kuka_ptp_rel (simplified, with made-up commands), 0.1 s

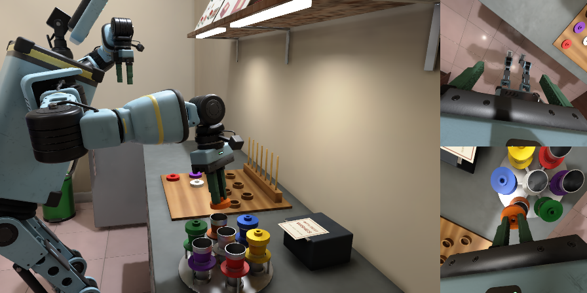R joints 123 109 -95 109 -102 90 -113, 296 -646 137, 8 -18 -98, -93 -38 0, 17. L joints 132 30 -65 113 120 -113 93, 348 114 364, 0 0 -100, 0 -100 0, 110. Torso joints 436. Base. Camera -129 -1251 456, 56 79 -26, 82 -57 1

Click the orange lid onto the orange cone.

R: PTP_REL {A1 -0.33, A2 0.51, A3 -0.43, A4 0.24, A5 -0.18, A6 -0.76, A7 -0.12}
R: GRIP(0.0)
